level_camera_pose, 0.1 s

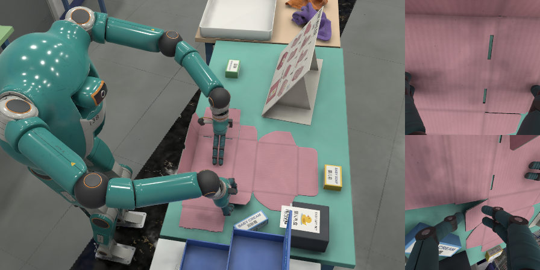R 26 1098 693, 29 89 34, 7 -38 92, 33, tips 0 -25 146, 12 24 147, -12 25 146. L 4 1143 967, 1 100 -1, 18 1 98, 126, tips 0 102 125, 12 -103 128, -12 -102 128. Base. Camera 1139, -5 75 66, 100 6 0
R506774423529589534507462592033t500500500i500500500m500500500 L501786492501600499518501598126t500500500i500500500m500500500 B500500500

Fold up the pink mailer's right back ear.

R507777425529589534507463592033 L500791493501600505520495598126t500492506i500511509m500507505
